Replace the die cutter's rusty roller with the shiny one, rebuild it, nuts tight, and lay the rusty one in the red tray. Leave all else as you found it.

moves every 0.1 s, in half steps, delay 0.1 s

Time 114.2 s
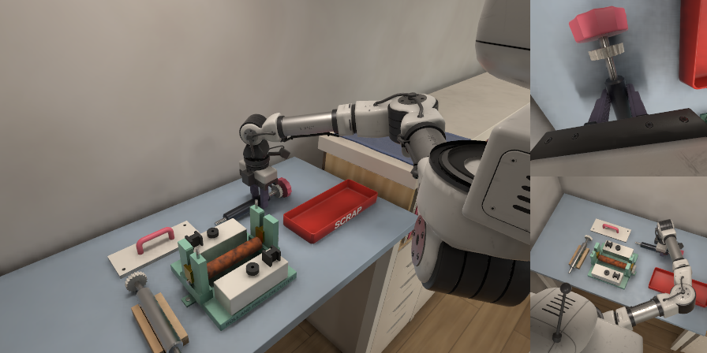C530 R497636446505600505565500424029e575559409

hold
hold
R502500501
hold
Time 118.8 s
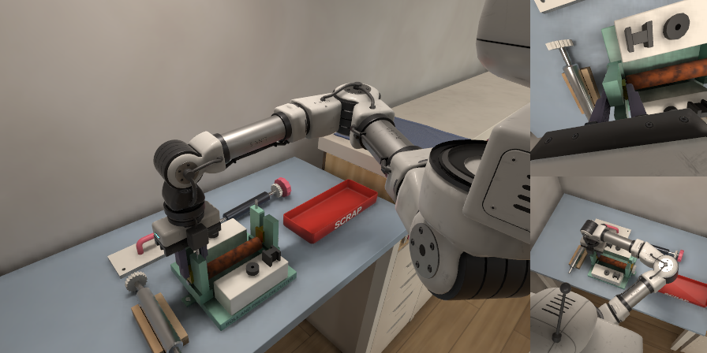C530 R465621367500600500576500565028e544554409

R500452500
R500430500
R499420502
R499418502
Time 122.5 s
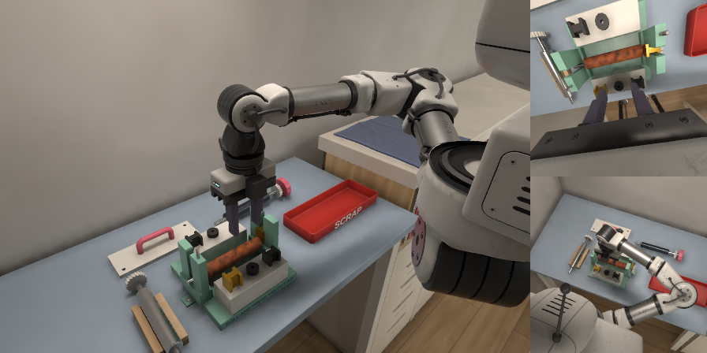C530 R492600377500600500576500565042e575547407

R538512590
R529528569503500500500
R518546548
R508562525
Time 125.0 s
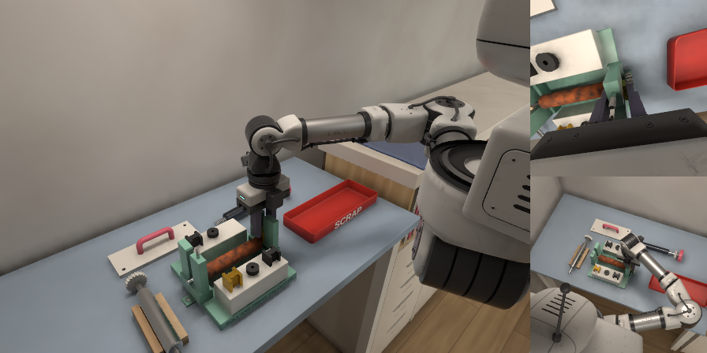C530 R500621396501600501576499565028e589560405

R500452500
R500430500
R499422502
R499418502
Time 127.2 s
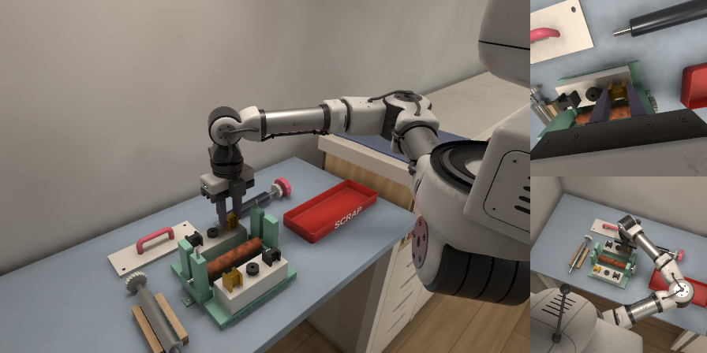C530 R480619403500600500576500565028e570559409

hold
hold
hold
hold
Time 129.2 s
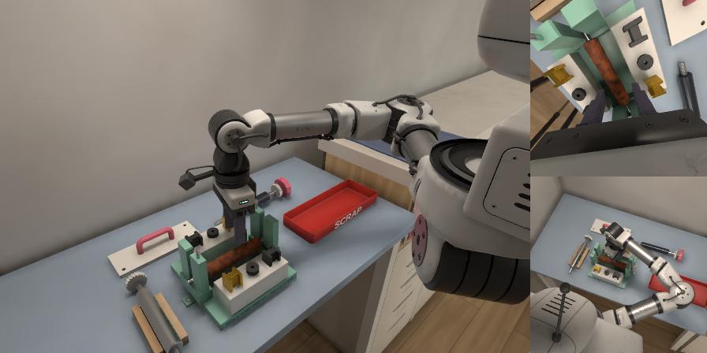C530 R484616386500600501450500586046e571562409

R502562491500482500500
R501550496
R500530500500498500500
R499514502
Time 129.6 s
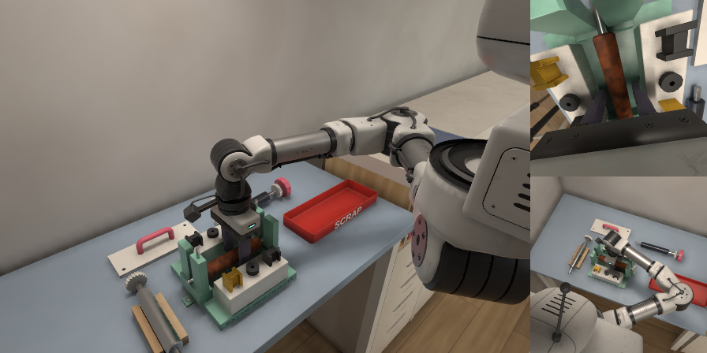C530 R485628383500600501435500576046e571568409

R500504500
hold
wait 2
R502500501
R502498501500502500460
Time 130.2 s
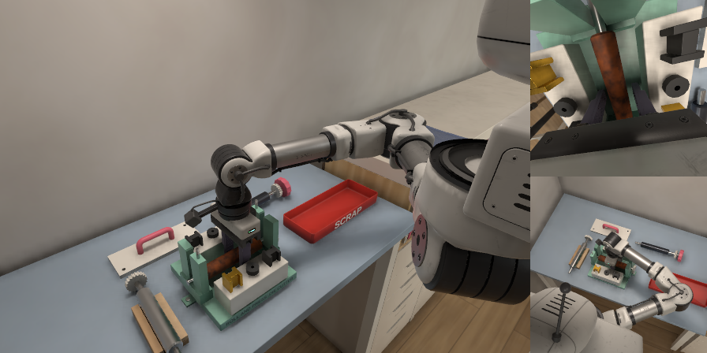C530 R485630383500600501435500576046e571568409

R502498501500502500460
R500500500500500500460
hold
R500500500500500500469
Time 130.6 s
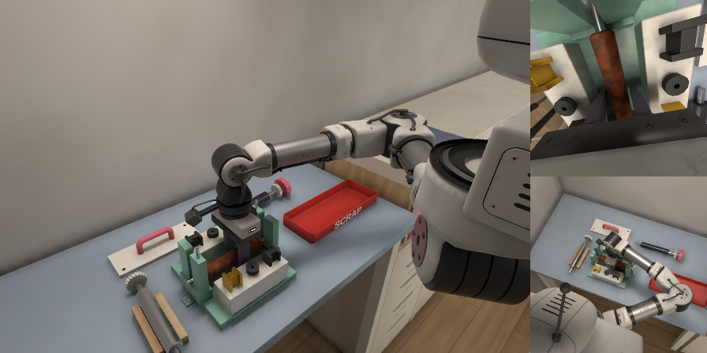C530 R485630384500600501436500576031e571568409

hold
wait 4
R500476500
R500452500
R500426500
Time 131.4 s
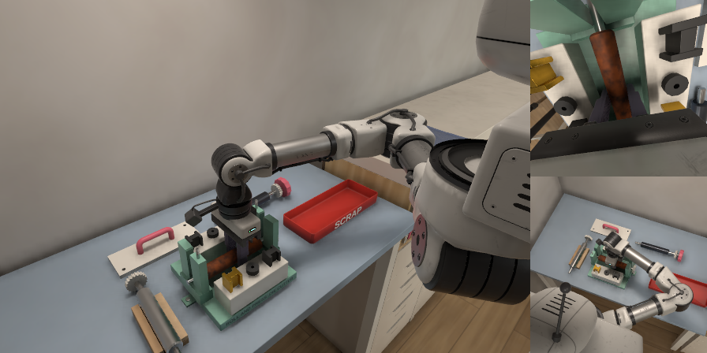C530 R485629384501600501435500576029e571568409

R500408500
R502404501e497460497
R503410503
R511416512
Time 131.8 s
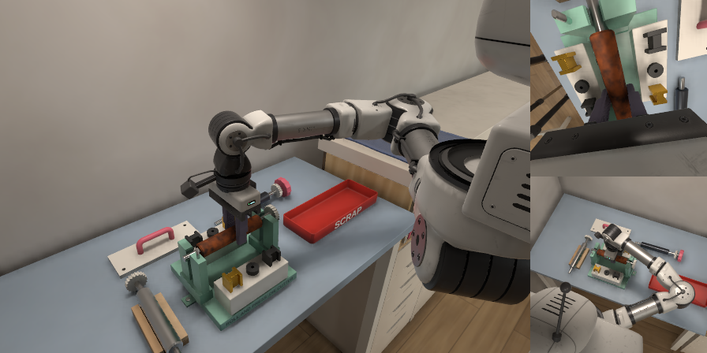C530 R485612383501600501436500576030e571560409

R524422524
R547442543
R567464560501500498500e580462474
R581488571e596472467
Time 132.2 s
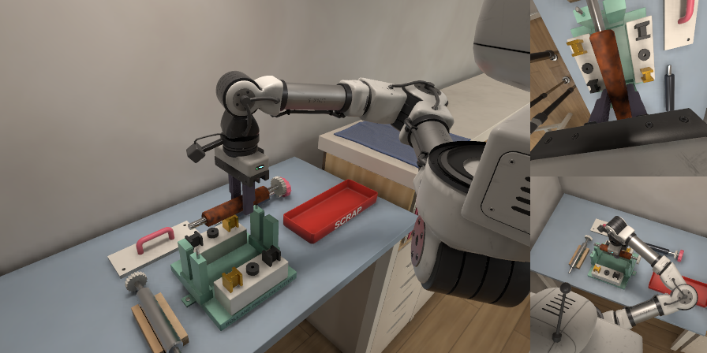C530 R491597388500600501435500576029e577553407

R588506576e595502466
R590516580500498500500e590526465
R590518580501498498500
R591516579
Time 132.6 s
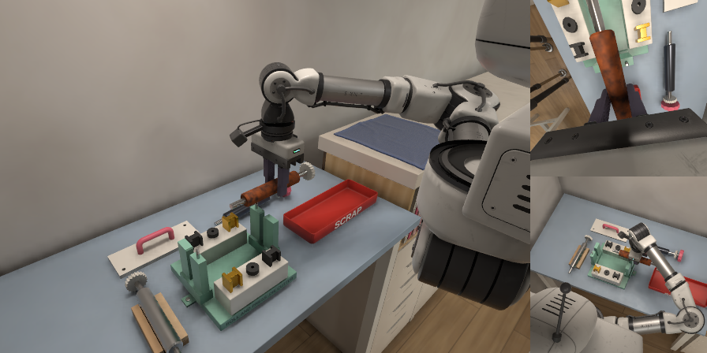C530 R509598404501600501435500576029e598553400

R589514577
R588516579501500498500
R590518580
R590520580503498500500
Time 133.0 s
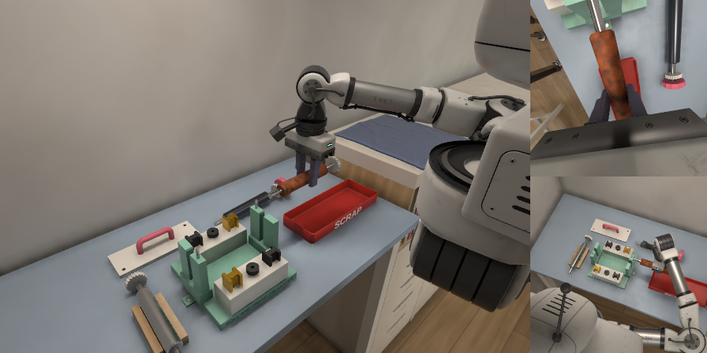C530 R528602421502600501434500575029e612558392

R586528575
R569546561
R550566546501500498500
R527568527
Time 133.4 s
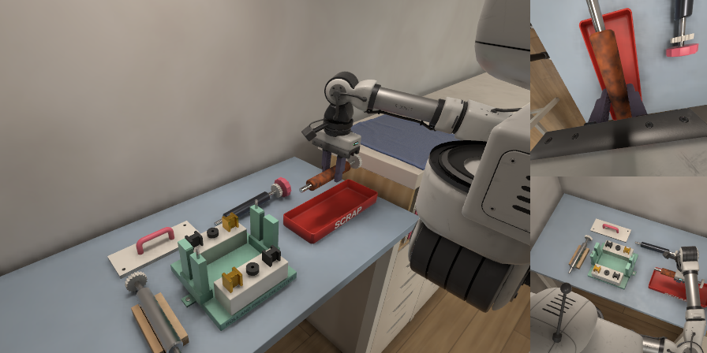C530 R546610436502600502433500575029e620563386

R510558510
R500534503
R498512499
R498498499
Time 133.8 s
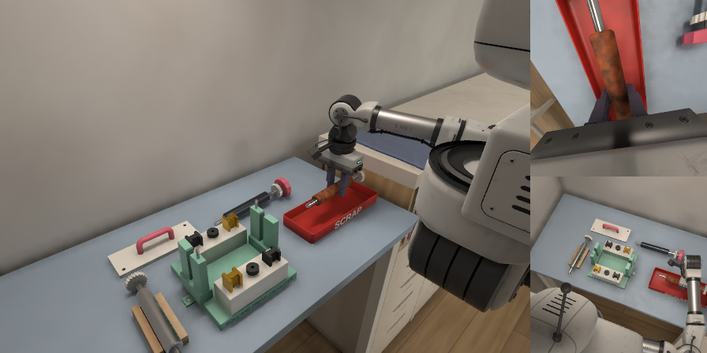C530 R550623440502600502433500575029e621569385

hold
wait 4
R500492500
hold
hold
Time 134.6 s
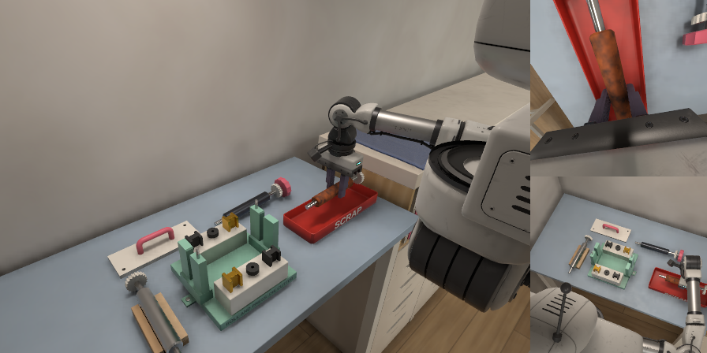C530 R550624440502600502433500575029e621569385

hold
R498508499
R498522499
R500534497
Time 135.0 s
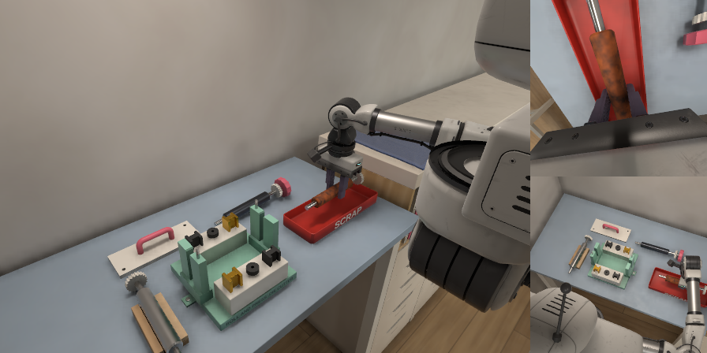C530 R549626440502600502434500575029e621569385

R501540498
R501540498e501530496
R500534500e500526497
R500522500
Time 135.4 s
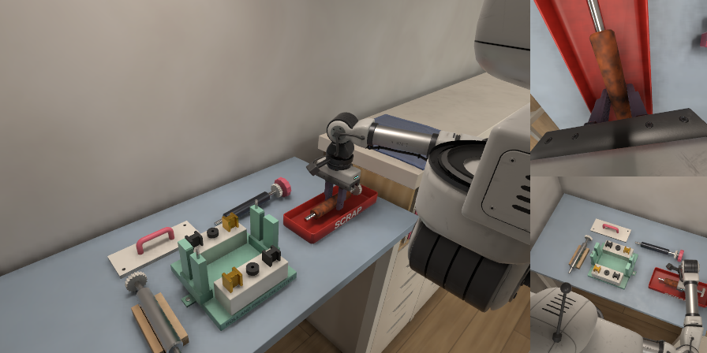C530 R550635440502600502434500575029e620575385

R500510500
hold
hold
R500506497500500500521
hold
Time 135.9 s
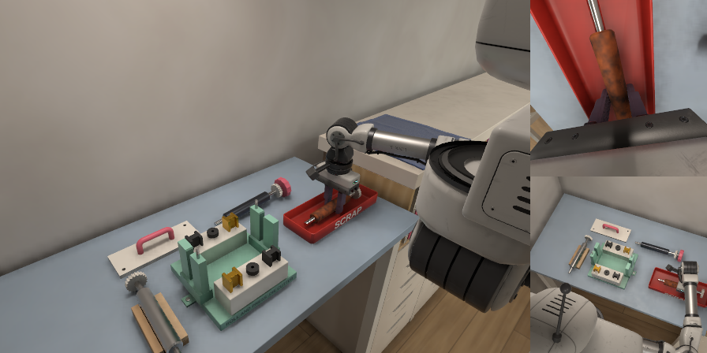C530 R550637440502600502434500575029e620576384

hold
hold
hold
R500502500
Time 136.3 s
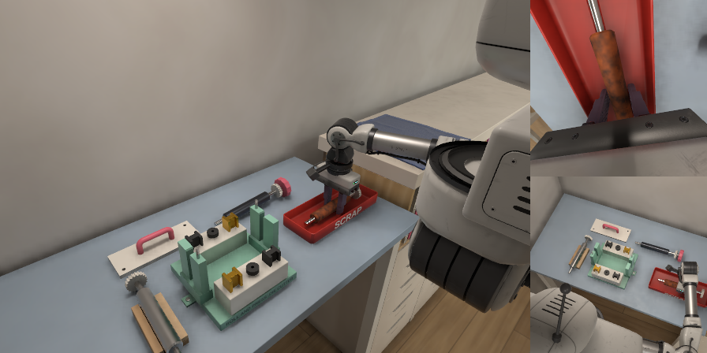C530 R550638440502600502434500575041e620577384

hold
hold
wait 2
R500476500
R500448500
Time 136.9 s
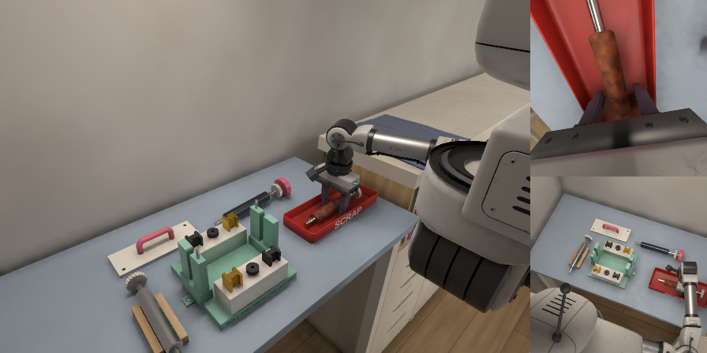C530 R550638440502600502434500575050e620577384

R502422501
R500408500
R491402492500504500500
R478406482500510500496
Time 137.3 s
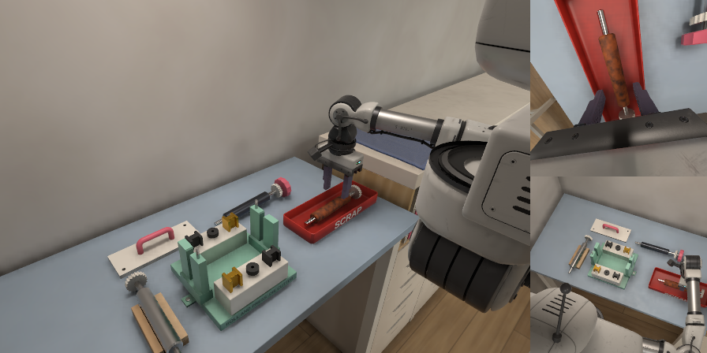C530 R549620440502600502434500575050e621569385

R459420464500520500500
R439438445499528502500
R424462431499536502500e470480525
R415480424499540502500
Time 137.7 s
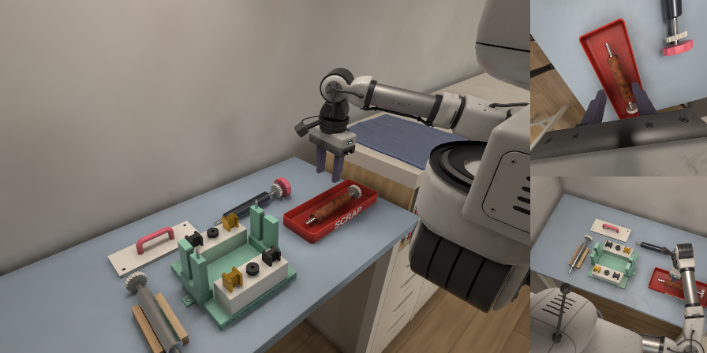C530 R539605431502600502447499585046e618559387

R410488420499542502500
R410490420499542502500
R413490420499542502500
R413490420499542502500
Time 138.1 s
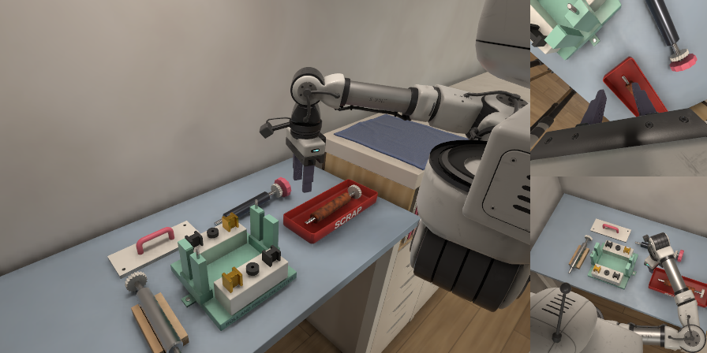C530 R520602414502600502475499597046e608555394

R410490420499542502500
R410490420499542502500
R412490421499542502500
R412488421499542502500
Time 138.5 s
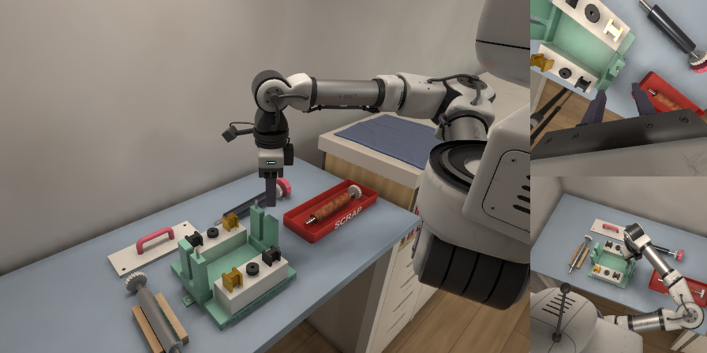C530 R501600397502600502505498600046e592549402

R412490421499542502500
R412490421499544502500
R412490421499544502500
R412488421499542502500
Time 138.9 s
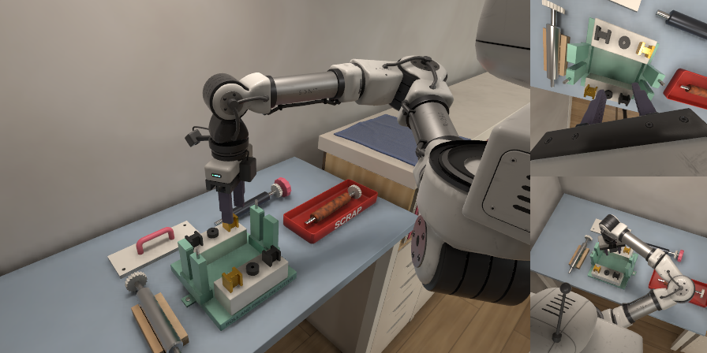C530 R482598380501600501536499593046e571541406

R410490420499542502500
R412492421499542502500
R412496421499540502500e386504485
R417508425499538502500e389526485
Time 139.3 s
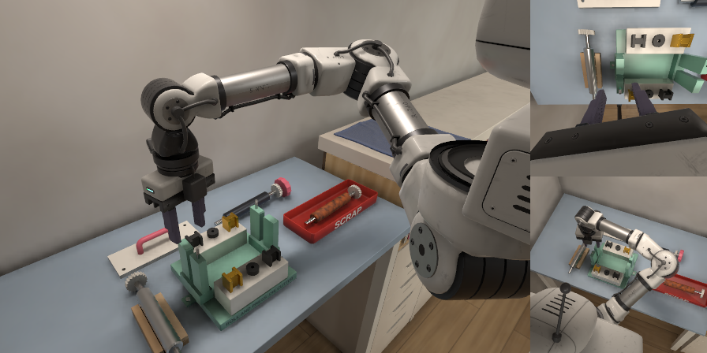C530 R463596363501600500563499578046e546534404

R432536437499532502500e409532485
R451562455500524500500
R472582475500514500500
R489592488499506502500
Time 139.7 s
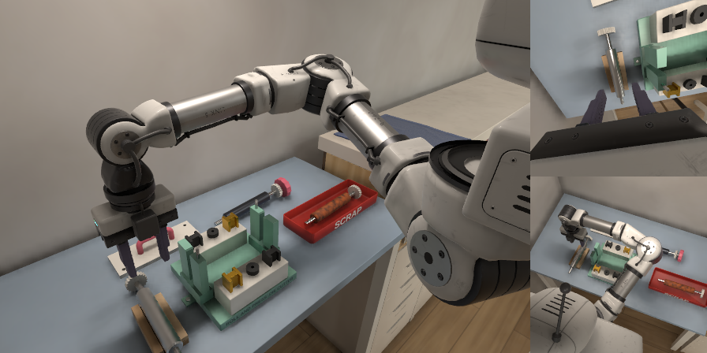C530 R450605351501600500578499563046e526540401

R498582496
R501560498
R500534500502500501500
R500514500
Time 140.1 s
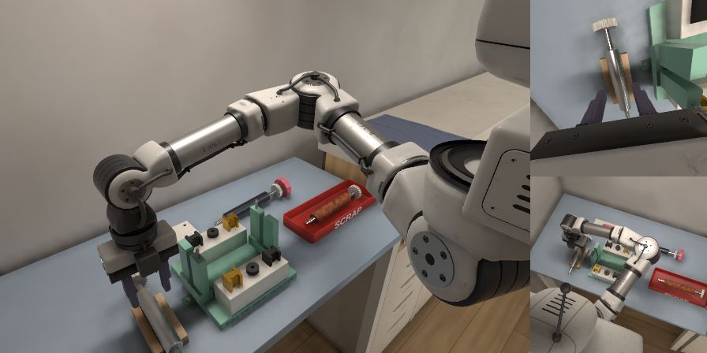C530 R449620350500600499579500562046e522547401

hold
hold
hold
R499516502
R499534502
